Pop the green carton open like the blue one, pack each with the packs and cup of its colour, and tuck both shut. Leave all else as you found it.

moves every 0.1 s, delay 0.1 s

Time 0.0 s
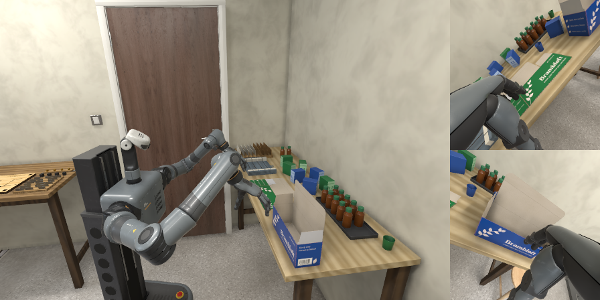C519 R518627445500600500599500486096t517487622i529606624m506607625r482607621e444615385 L506637569500600500401500513096t517513622i529394623m506393625r482393621e424648610

hold
R500499500 L500499500
R500496500e500497500 L500496500e500497500
R500493500e500493500 L500493500e500493500
R499490500e500489500 L500489500e499490500
R499486500e500486500 L499486500e499486500
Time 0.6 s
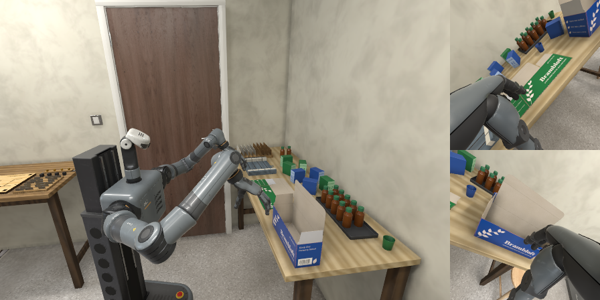C519 R518625445500600500599500486096t517487622i529606624m506607625r482607621e444614385 L506635569500600499401500513096t517513622i529394623m506393625r482393621e424647610

R500483500e500483500 L499483500e499483500
R500481500e500480500 L500481500e500481500
R500478500e500478500 L500478500e501478500
R500474500e500477501 L500475500e501476500
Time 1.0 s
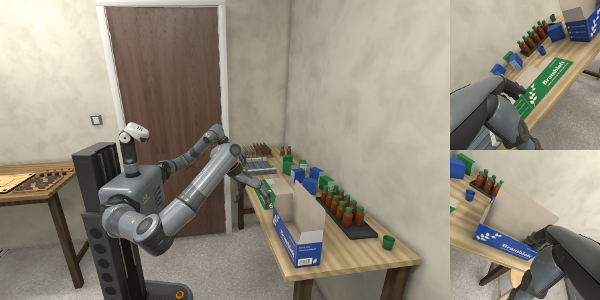C519 R518618445500600500599500486096t517487622i529606624m506607625r482607621e444607385 L506628569500600500401500513096t517513622i529394623m506393625r482393621e424639610

R500474500e500477501 L500474500e501476500
R500477500e500478500 L500476500e501477500
R500478500e500478500 L500478500e500478500
R500477500e500478500 L500477500e500478500
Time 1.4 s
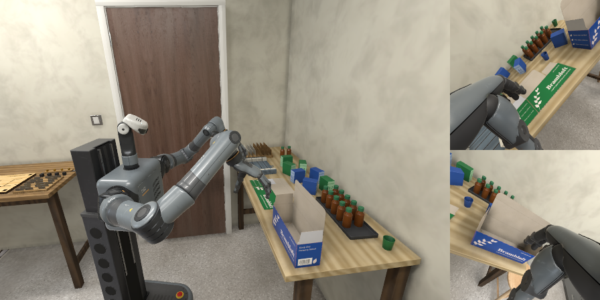C519 R518607445500600500599500486096t517487622i529606624m506607625r482607621e444596385 L506617569500600499401500513096t517513622i529394623m506393625r482393621e424629610

R499477500e500478500 L500478500e500478500
R499479500e500479500 L499478500e500479500
R500480500e500480499 L499480500e500480500
R500479500e500479500 L500479499e500479500
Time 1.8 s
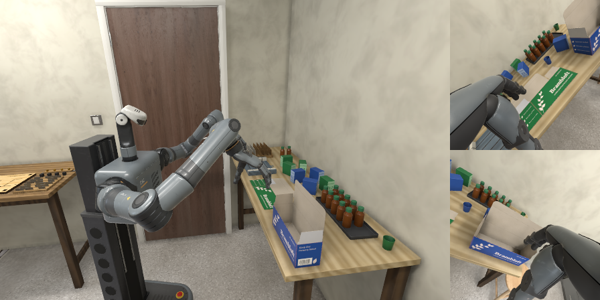C519 R518597445500600500599500486096t517487622i529606624m506607625r482607621e444587385 L506607569500600500401500513096t517513622i529394623m506393625r482393621e424619610

R500478500e500478500 L500479499e500478500
R500477500e500478500 L500477500e500478500
R500479500e499478499 L500479500e500479500
R500481500e499479499 L500480500e499480500
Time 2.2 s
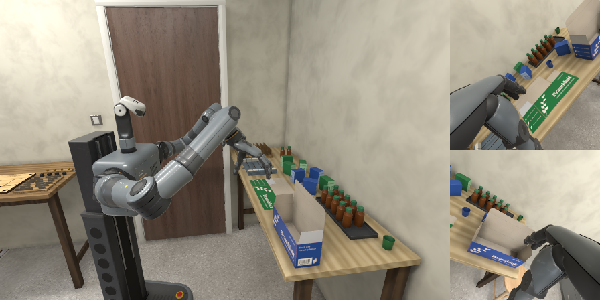C519 R518587445500600500599500486096t517487622i529606624m506607625r482607621e444577385 L506598569500600500401500513096t517513622i529394623m506393625r482393621e425610610

R500479499e500479500 L500479500e500479500
R500479500e500480500 L500479500e500479500
R499478500e500479500 L500479500e500479500
R499479500e500479500 L500479500e500479500
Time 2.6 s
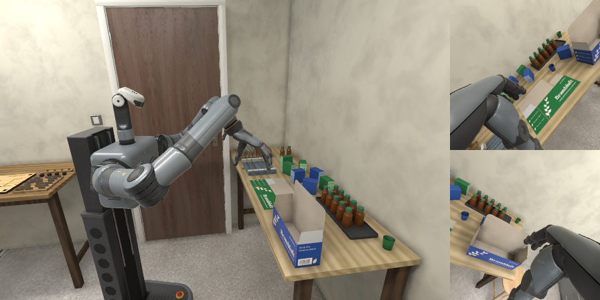C519 R518578445500600500599500486096t517487622i529606624m506607625r482607621e444568385 L506589569500600499401500513096t517513622i529394623m506393625r482393621e424600610

R500480500e500480500 L499480500e500480500
R500481500e500481500 L499481500e500481500
R500481500e500481500 L500481500e500481500
R500481500e500481500 L500481500e500481500
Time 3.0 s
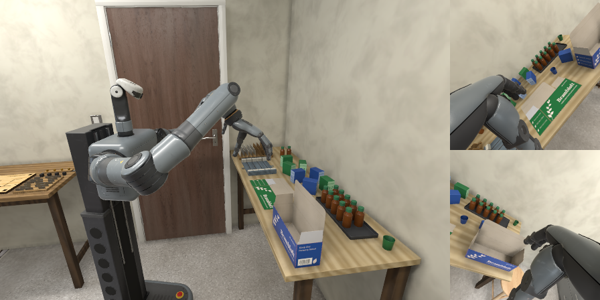C519 R518569445500600500599500486096t517487622i529606624m506607625r482607621e444559385 L505580569500600500401500513096t517513622i529394623m506393625r482393621e424592610

R500481500e500481500 L500481500e500481500
R500480500e500480500 L500480500e500480500
R500479500e500480500 L500479500e500479500
R500479500e500480500 L500479500e500479500
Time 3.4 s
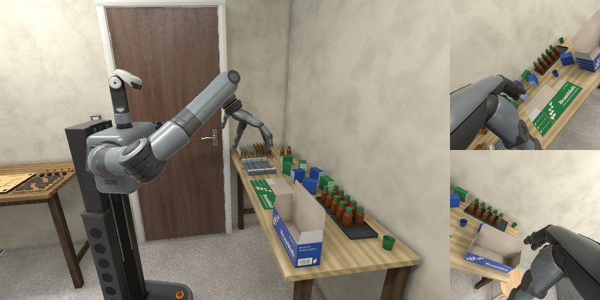C519 R518561445500600500599500486096t517487622i529606624m506607625r482607621e444551385 L506571569500600499401500513096t517513622i529394623m506393625r482393621e424583610

R499480500e500480500 L500479500e500480500
R499480500e500480499 L500480500e500480500
R500480499e500479499 L499480500e500480500
R500478499e500478500 L499478500e500479500
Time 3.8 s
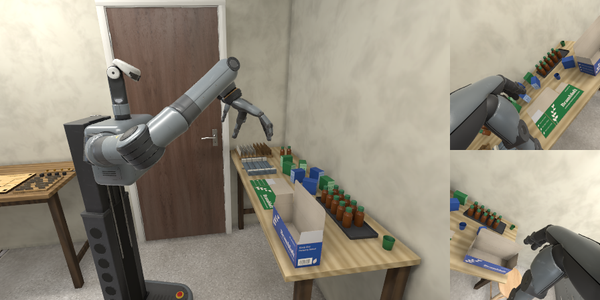C519 R518552445500600500599500486096t517487622i529606624m506607625r482607621e444542385 L506562569500600499401500513096t517513622i529394623m506393625r482393621e424574610

R500478500e500478500 L500478500e500478500
R500478500e500478500 L500478500e500478500
R500479500e500479500 L500479500e500479500
R500480500e500480500 L500480500e500480500
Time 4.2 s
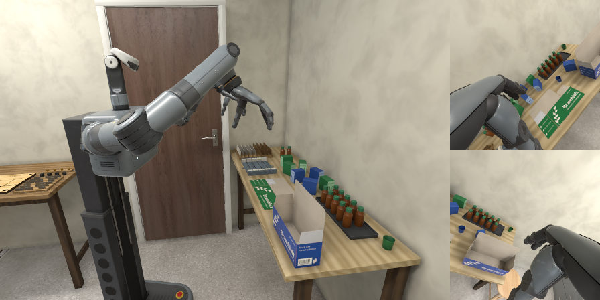C519 R518542445500600500599500486096t517487622i529606624m506607625r482607621e444532385 L506553569500600500401500513096t517513622i529394623m506393625r482393621e424564610

R500482500e500481500 L500482499e499481500
R500485500e499482499 L500485499e498483500
R499489500e499486499 L500489500e498488500
R499492500e500491499 L500492500e499492500
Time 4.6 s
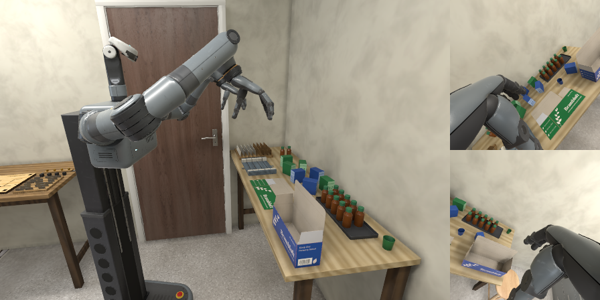C519 R518535445500600500599500486096t517487622i529606624m506607625r482607621e444524385 L506545568500600500401500513096t517513622i529394623m506393625r482393621e424556610

R500495500 L500495500
hold
hold
B500500504
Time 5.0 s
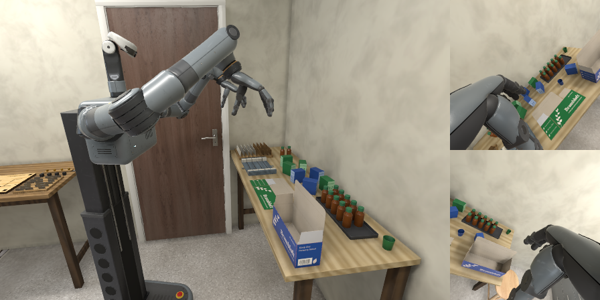C519 R518533445500600500599500486096t517487622i529606624m506607625r482607621e444521385 L506543569500600499401500513096t517513622i529394623m506393625r482393621e424554610

B500500516
B500500535
R500499503 L498499503 B500500552
L498500505 B500500561
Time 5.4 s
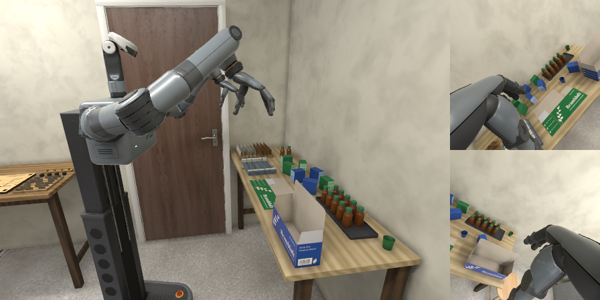C519 R520533451500600501600500490096t517487622i529606624m506607625r482607621e448521388 L502543573500600500400500509096t517513622i529394623m506393625r482393621e418554612

B500500561
B500500555
B500500542
B500500523
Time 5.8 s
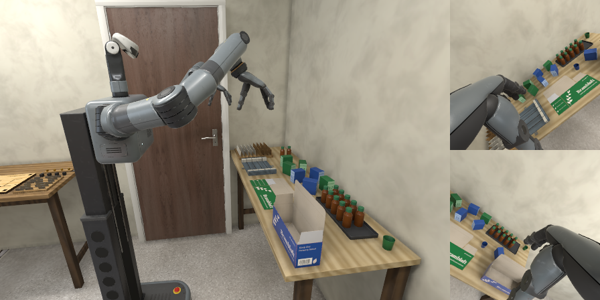C519 R525532480500600500600500508096t517487622i529606624m506607625r482607621e466521403 L484543597501600499400500491096t517513622i529394623m506393625r482393621e396554618

R500500495 L501499496 B502500506
R501500495 L502499496 B510500498
B523500497
B535500499
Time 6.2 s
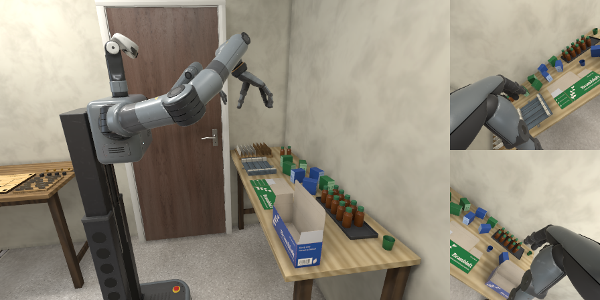C519 R525532485500600500599500512096t517487622i529606624m506607625r482607621e471521407 L480542600501600500401501486096t517513622i529394623m506393625r482393621e392554619

R508504503 B545500500
B552500501
B557500501
B560500501
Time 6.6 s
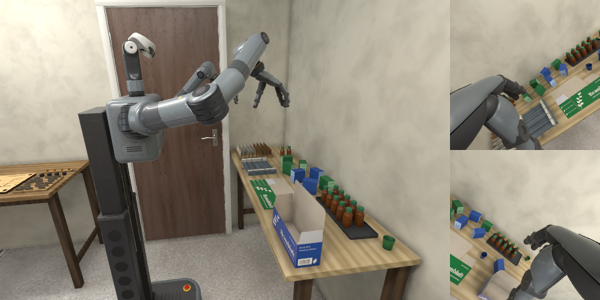C519 R545532487500600500599500512096t517487622i529606624m506607625r482607621e489521409 L500543603501600500401501487096t517513622i529394623m506393625r482393621e410554621

B559500501
B555500500
B549500500
B541500500
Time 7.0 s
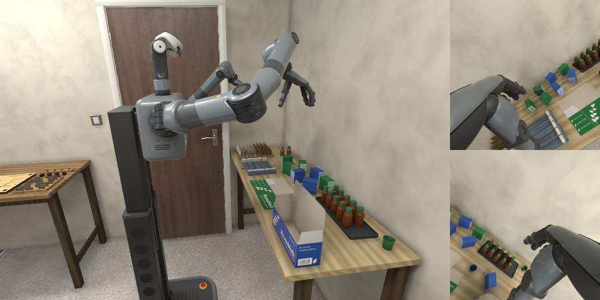C519 R570533490500600500599500512096t517487622i529606624m506607625r482607621e514521412 L526543606500600500401500486096t517513622i529394623m506393625r482393621e435554624

B530500500
B518500500
hold
hold
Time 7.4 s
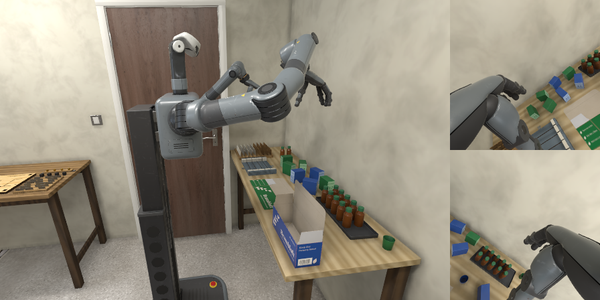C519 R586533492499600500599501512096t517487622i529606623m506607625r482607621e528521414 L541543608500600499401500486096t517513622i529394623m506393625r482393621e449554626

hold
hold
hold
hold
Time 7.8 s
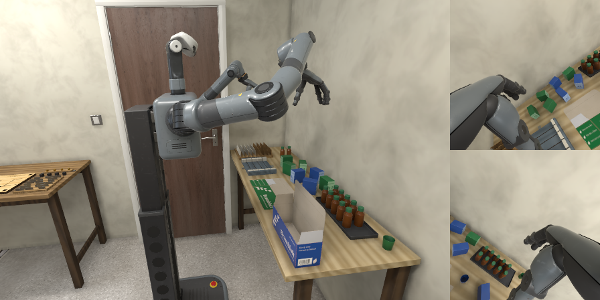C519 R583532492500600500599500512096t517487622i529606623m506607625r482607621e528521414 L538542608501600500401501486096t517513622i529394623m506393625r482393621e449554626

hold
hold
hold
hold
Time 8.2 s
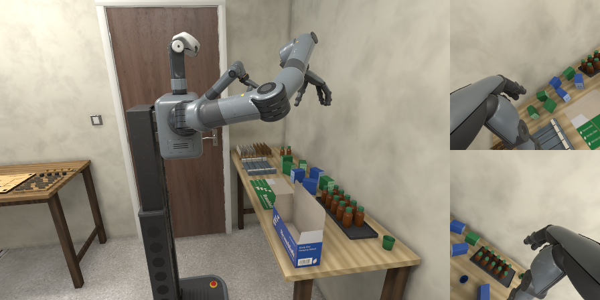C519 R584533492500600500599500512096t517487622i529606623m506607625r482607621e528521414 L539543608500600500401500486096t517513622i529394623m506393625r482393621e449554626

hold
R501501501501500500500
R500502503502501501500
R498502505504502502500
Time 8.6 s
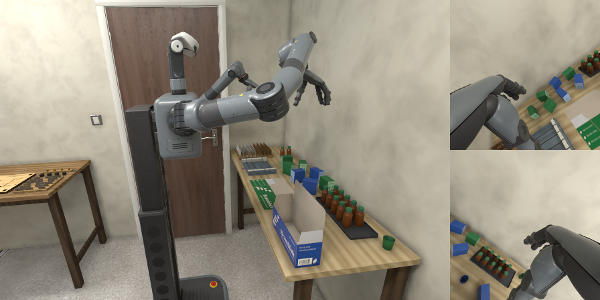C519 R584532492500600501599500512096t517487622i529606623m506607625r482607621e528521414 L539543608501600500401500486096t517513622i529394623m506393625r482393621e449554626

R496502508506503502500e500500500
R495503510509504503500e499500498
R494504513511504504500e499500498
R493505515512505505500e500502499
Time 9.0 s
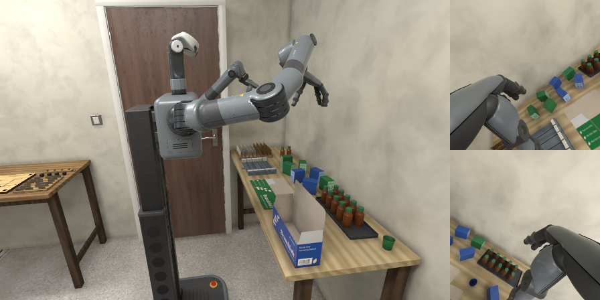C519 R582534496497599510600502508096t517487622i529606623m506607625r482607621e528522414 L539543608501600500401500486096t517513622i529394623m506393625r482393621e449554626

R492504518514507506500e500503499
R490504520517508508500e500504498
R489504521518509510500e500504498
R488503522519510513500e500503499
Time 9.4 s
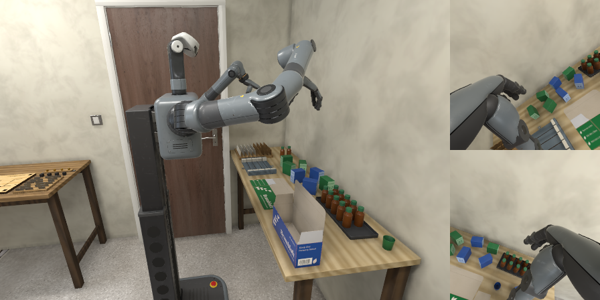C519 R579535505490594532599510500096t517487622i529606623m506607625r482607621e528523413 L539543608500600500401500486096t517513622i529394623m506393625r482393621e449554626

R486502523521512515500e500504499
R486501523522514517500e499505496
R486500523522515520500e499505496
R485498522523516522500e499504497
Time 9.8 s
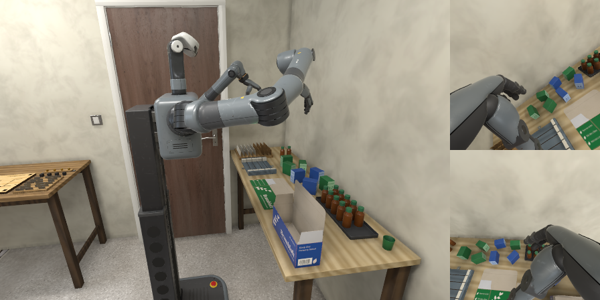C519 R573536516481576562594533489096t517487622i529606623m506607625r482607621e528525412 L539543608500600500401500486096t517513622i529394623m506393625r482393621e449554626

R485497522523517525500e499506496
R486496520523519529500e499506496
R488495519523520533500e499507496
R490494517522521535500e499506497
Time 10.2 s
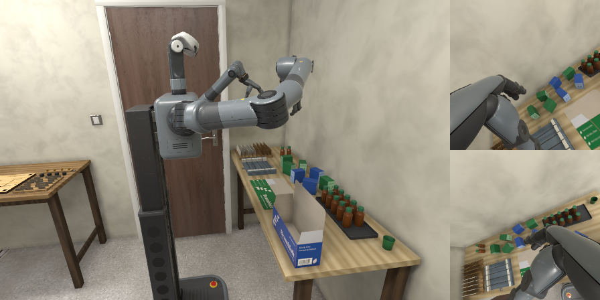C519 R567533527479541589571569485096t517487622i529606623m506607625r482607621e527527411 L539543608501600500401500486096t517513622i529394623m506393625r482393621e449554626

R492494515521521538500e499506497
R493495512520522542500e498505495
R496496510519523545500e498505495
R499497508519523547500e498507495
